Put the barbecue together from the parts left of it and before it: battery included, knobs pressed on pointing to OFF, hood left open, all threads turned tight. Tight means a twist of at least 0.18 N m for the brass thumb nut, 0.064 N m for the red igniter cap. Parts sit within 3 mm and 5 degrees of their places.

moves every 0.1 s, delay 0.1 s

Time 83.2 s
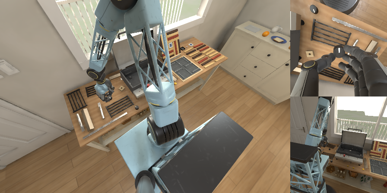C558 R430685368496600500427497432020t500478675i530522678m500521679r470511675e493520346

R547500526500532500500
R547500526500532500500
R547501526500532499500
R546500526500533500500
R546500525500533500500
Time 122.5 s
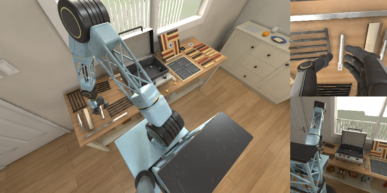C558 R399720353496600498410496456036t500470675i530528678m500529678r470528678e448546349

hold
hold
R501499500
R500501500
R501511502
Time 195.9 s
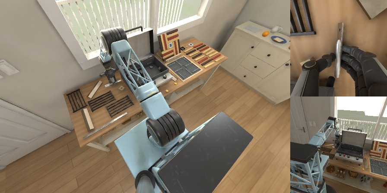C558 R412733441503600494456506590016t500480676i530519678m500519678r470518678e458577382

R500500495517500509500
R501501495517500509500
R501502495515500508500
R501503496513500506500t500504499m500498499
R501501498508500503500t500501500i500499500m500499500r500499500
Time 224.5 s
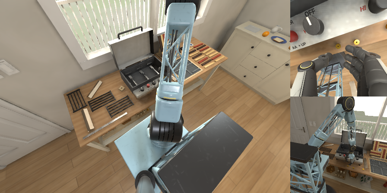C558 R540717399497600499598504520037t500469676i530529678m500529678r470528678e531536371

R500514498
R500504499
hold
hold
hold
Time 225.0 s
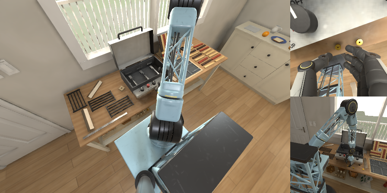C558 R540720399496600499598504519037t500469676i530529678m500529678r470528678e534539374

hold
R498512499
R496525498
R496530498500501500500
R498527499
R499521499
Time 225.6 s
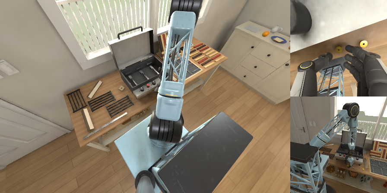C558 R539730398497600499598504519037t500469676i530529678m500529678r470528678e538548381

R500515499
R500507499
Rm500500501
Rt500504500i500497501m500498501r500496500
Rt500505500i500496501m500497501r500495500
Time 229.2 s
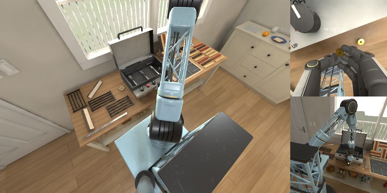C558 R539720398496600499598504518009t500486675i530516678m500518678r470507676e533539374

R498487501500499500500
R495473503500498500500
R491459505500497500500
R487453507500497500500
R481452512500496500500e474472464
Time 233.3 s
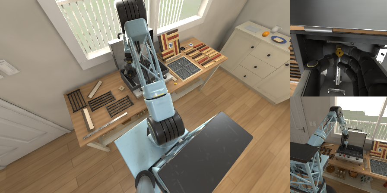C558 R462713446493600495581508558009t500485676i530515678m500517678r470506676e483553380

R499502499500513500500i500495498
R498502499500512500500t500502500i500499500m500499500r500501501
Rt500500499i500501500m500501500
Rt500499500i500501500r500501500
Ri500501500m500502500r500502501
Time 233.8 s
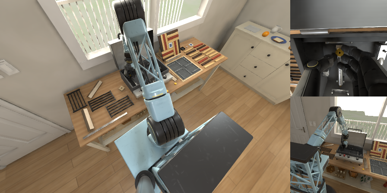C558 R461713445493600496587508548011t500484676i530517678m500518678r470506675e481553379

Rt500499500r500503501
Rt500497500i500503500m500504500r500505501
Rt500491499i500507499m500507500r500514502
Rt500488499i500509499m500510500r500521502
Rt500488500i500511500m500511501r500526504
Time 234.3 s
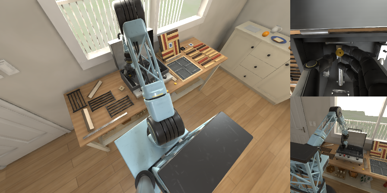C558 R461713445493600496587508548022t500479676i530521678m500524678r470510674e481553379

Rt500487500i500510500m500510500r500530503
Rt500488500i500505500m500506500r500514502
Rt500489500m500502500r500501500
Rt500491500m500499500r500494500
Rt500492500m500498500
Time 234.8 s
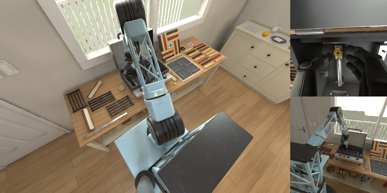C558 R462714446492600496587509548044t500467676i530531678m500534678r470535678e482554380

R497499498501501500500m500497500
R497500499501502501500
R497501500500503503500t500496500
R497501501500504503500
R498502502500504503500t500498500
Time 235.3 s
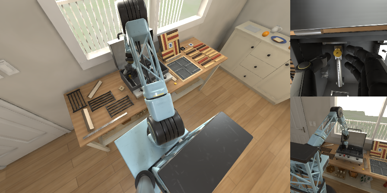C558 R462714446488599496589512545045t500463676i530531678m500531678r470532678e486554381

R498502502500504504500t500499500
R499503503500504504500t500501500
R501502503500504503500t500502500
R500501502500504503500t500504500
R500501502500504503500t500504500
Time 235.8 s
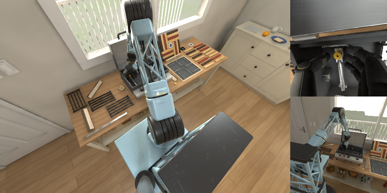C558 R461715447482598497591518538045t500463676i530531678m500531678r470532678e491554384

hold
R500500500501501501500
hold
R501500500
hold
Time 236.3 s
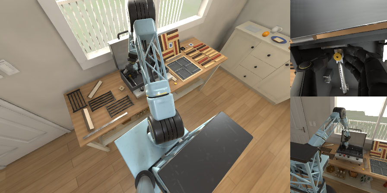C558 R461716448479598498591520536042t500467676i530531678m500531678r470532678e493554384

hold
R513502492499499500500
R523504486
R518504494
R504503506500500501500
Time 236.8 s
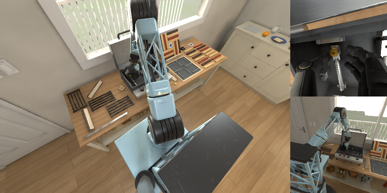C558 R467717444479598497591520536041t500467676i530531678m500531678r470532678e497553385

R493503511
R491502512
R492500516
R494500518
R497499516t500506499
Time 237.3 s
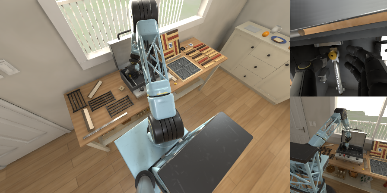C558 R464718450478598497590521537046t500462677i530531678m500531678r470532678e495557387

R496498510t500507499
R494496496t500508499
R496495481t500508498
R509497476
R521501480
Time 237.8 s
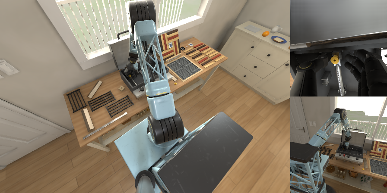C558 R462716448479598497591521537039t500469675i530531678m500531678r470532678e495554385

R518503495t500499500
R506503507t500498501
R494503511t500497501
R490502513t500497501
R491501517t500498501
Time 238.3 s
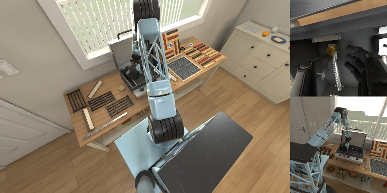C558 R466718447478598496590522537041t500467676i530531678m500531678r470532678e496555386

R494500519
R496499516t500505499
R495498511t500507498
R494496496t500508498
R496495481
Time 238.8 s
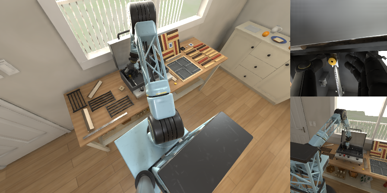C558 R462717453478598497591521537044t500464676i530531678m500531678r470532678e493557386

R509497475t500505499
R521501481
R518503495t500499500
R505503506
R493503511t500498501e497508505
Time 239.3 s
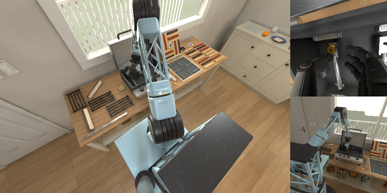C558 R467717445478598497591521536039t500469675i530531678m500531678r470532678e497554385

R490502513t500498501e494509505
R492501517e494508504
R495500518e494508504
R496499516t500505499e495507503
R496498511t500507499e496504502
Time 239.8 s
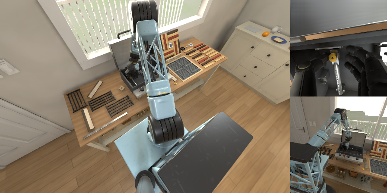C558 R463718451478598497590521537047t500461677i530531678m500531678r470532678e495558387

R494497495t500508498e497496497
R493495482t500507498
R495495483t500506498
R498498493t500501500
Rt500498501
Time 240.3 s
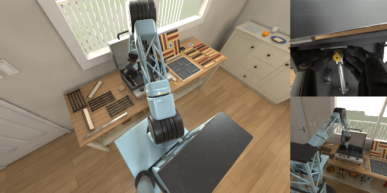C558 R461716448479598497591521536038t500469675i530531678m500531678r470532678e494555385

hold
R502500498
R513501492
R523502488
R519502496
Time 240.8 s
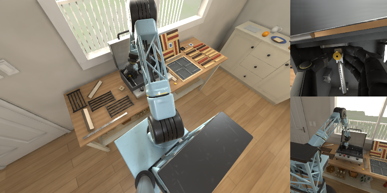C558 R464717445479598497591521536040t500468676i530531678m500531678r470532678e497553384

R506503506
R494504512
R490502512
R492501516
R495501518
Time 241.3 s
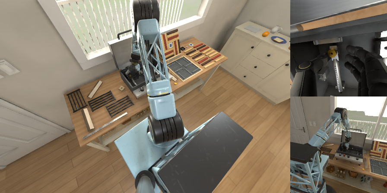C558 R464718448478598497590521537045t500463677i530531678m500531678r470532678e496556387

R496499516t500506499
R496498510t500507498
R494496495t500508498
R496495481t500507498
R508497476t500506499
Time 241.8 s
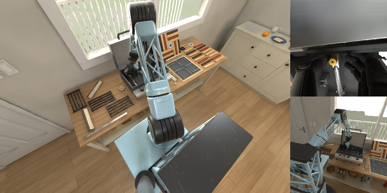C558 R462717450479598497591521536041t500467676i530531678m500531678r470532678e494556385

R521501481
R518503495t500499500
R506503507t500497501
R494503511
R490502513t500497501
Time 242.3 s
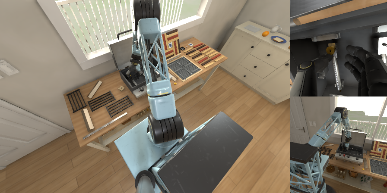C558 R467718446478598497591521537039t500469675i530531678m500531678r470532678e497555386

R491501517
R494500519
R496499516t500505499
R496498511t500507499
R494497495t500508498
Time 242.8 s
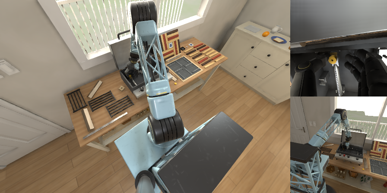C558 R463718453479598497591521537046t500462677i530531678m500531678r470532678e494558387

R495495480
R508497476t500505499
R521501481
R518503495t500499500
R506503506
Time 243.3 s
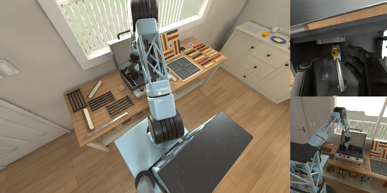C558 R467717444479598497591521536039t500469675i530531678m500531678r470532678e497553385

R494503511
R490502513t500498501
R491501517t500499501
R494500519
R496499516t500505499
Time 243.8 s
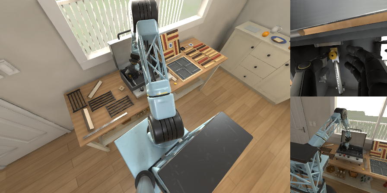C558 R464718450478598497590521537046t500462677i530531678m500531678r470532678e495557387

R496498511t500507499
R494497495t500508498
R493495482t500507499
R495495483t500505499
R498498493t500501500
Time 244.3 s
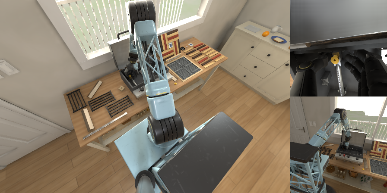C558 R461716448478598497591521537040t500468676i530531678m500531678r470532678e493555385

Rt500499500
Rt500498500
R502500498
R513501493
R523503488
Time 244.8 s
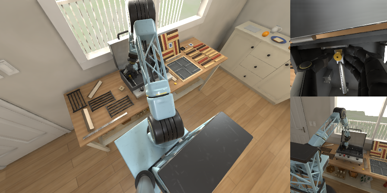C558 R461717447479598497591521536040t500468676i530531678m500531678r470532678e494554385

R518502495
R506503506
R494503512
R490503512
R491501516
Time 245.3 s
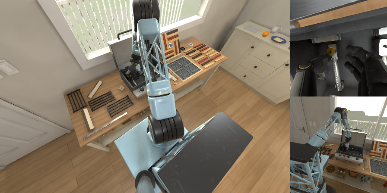C558 R466718447478598497590522537044t500464676i530531678m500531678r470532678e496556386

R494500518e496508504
R497499516t500506499e498507504
R497498510t500507499e497504502
R494496496t500508499e497495496
R495495481t500507499
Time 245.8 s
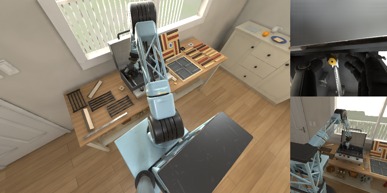C558 R462717453479598497591521537043t500465676i530531678m500531678r470532678e494558387

R508497475t500505499
R522501480
R519503495t500499500
R506503507t500497500
R493503511
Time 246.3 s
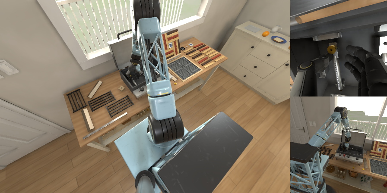C558 R467717445478598497591521536039t500469675i530531678m500531678r470532678e497554385

R490503513
R491501517t500499501
R494500519
R496499516t500505499
R496498511t500507499
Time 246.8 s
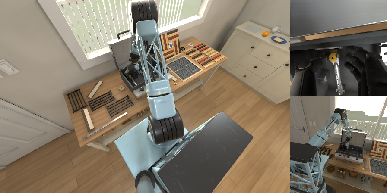C558 R463718451478598497591521537047t500461677i530531678m500531678r470532678e495558387

R494496496t500508499
R495495481t500507499
R508497475t500506499
R521501481
R518503495t500499500
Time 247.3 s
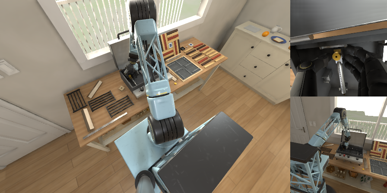C558 R464717446479598497591521536039t500469676i530531678m500531678r470532678e497554385

R506503507t500498500
R493503511t500497500
R490502513
R491501517t500499500
R494500518
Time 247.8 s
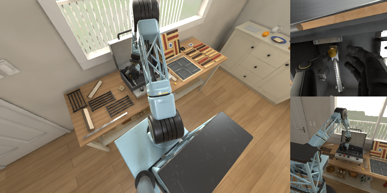C558 R464718448478598497590521537045t500463676i530531678m500531678r470532678e495556387

R496499516t500505499
R496499511t500507499
R494497496t500508499
R493495482t500507499
R495495482t500505499
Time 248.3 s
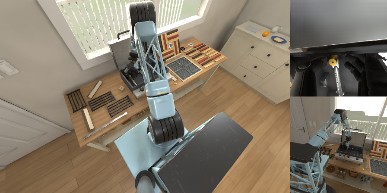C558 R461717451479598497591521536041t500467676i530531678m500531678r470532678e493556385

Rt500501500
Rt500498500
hold
R502500498
R513501493
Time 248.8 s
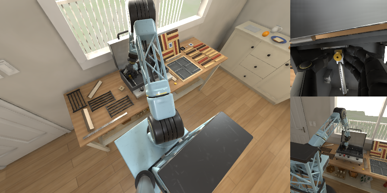C558 R461716448479598497591521536040t500468675i530531678m500531678r470532678e493555385

R523502488
R518501495
R505502506
R493503512
R490503512
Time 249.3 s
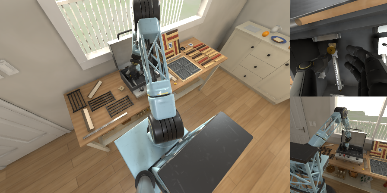C558 R466717446478598497591521537042t500466676i530531678m500531678r470532678e497555386

R493501515500501499500t500502500
R495500517
R496499516t500506499
R496499511t500507499
R494497496t500508499
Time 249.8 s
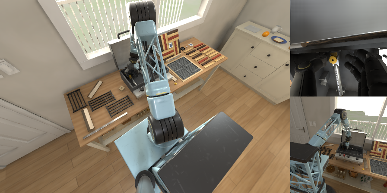C558 R463717453479598496591521536045t500463676i530531678m500531678r470532678e493558387

R495495480t500507499
R509497475
R522501481t500501500
R519503496t500498500
R505503506t500497500
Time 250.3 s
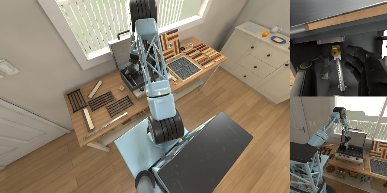C558 R467717444479598497591521536038t500470676i530531678m500531678r470532678e496553384

R493503511e499508505
R489502513
R492501517
R495500518t500503500
R496499516
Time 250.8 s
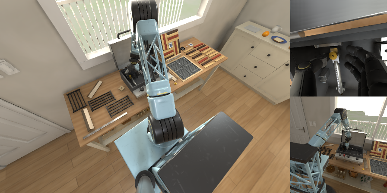C558 R464718450479598496591521537046t500462676i530531678m500531678r470532678e495557387

R495498510t500507499
R493496495t500508499
R495495480t500507499
R509497476t500505499
R521501481t500500499
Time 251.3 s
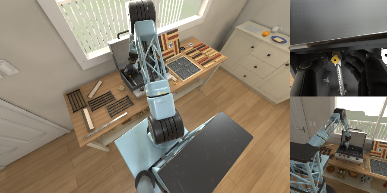C558 R461716448479598497591521536039t500469676i530531678m500531678r470532678e494554385

R518503495t500498500
R506503506
R494503511
R490503513
R492501517
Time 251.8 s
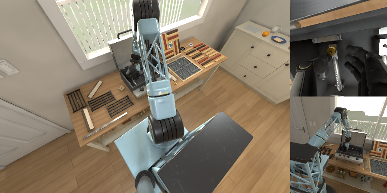C558 R466717447479598496591521537043t500465676i530531678m500531678r470532678e496556386

R495500518t500503500
R496499516t500505499
R496498510t500507499
R494496496t500507499
R495495480t500507499
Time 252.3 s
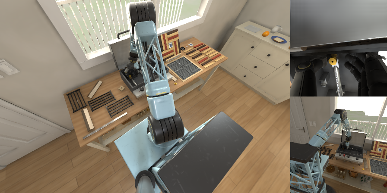C558 R462717453479598497591521536043t500465676i530531678m500531678r470532678e493557386

R508497475
R521501481t500501500
R519503495t500498500
R506503506
R493503511
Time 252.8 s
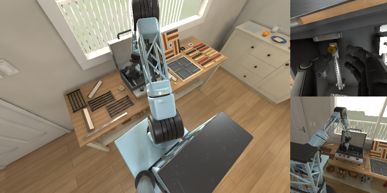C558 R467717445479598497591521536040t500468676i530531678m500531678r470532678e497554385

R490503512
R493502511
hold
hold
Rt500505499
